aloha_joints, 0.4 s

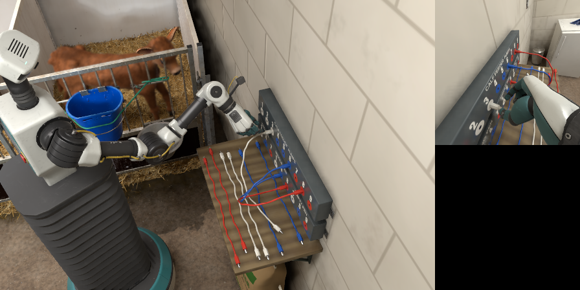R joints 48 1 68 -41 -92 118, 643 -370 254, 65 -15 -74, -38 -91 -15, 11, tips 15 28 124, 15 65 126, 7 43 72, -10 40 66, -22 39 59. Torso joints 427. Base. Camera -127 -1137 1350, 40 54 -74, 76 -64 -5
[0.846, 0.022, 1.187, -0.719, -1.603, 2.064, 0.12, 0.015, 0.028, 0.124, 0.015, 0.065, 0.126, 0.007, 0.043, 0.072, -0.010, 0.040, 0.066, -0.022, 0.039, 0.059, 0.427, 0.000, 0.000, 0.000]

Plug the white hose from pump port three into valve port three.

[0.804, 0.109, 1.389, -0.626, -1.690, 1.659, 0.11, 0.015, 0.028, 0.125, 0.015, 0.065, 0.125, 0.007, 0.043, 0.074, -0.010, 0.040, 0.066, -0.021, 0.040, 0.059, 0.427, 0.000, 0.000, 0.000]
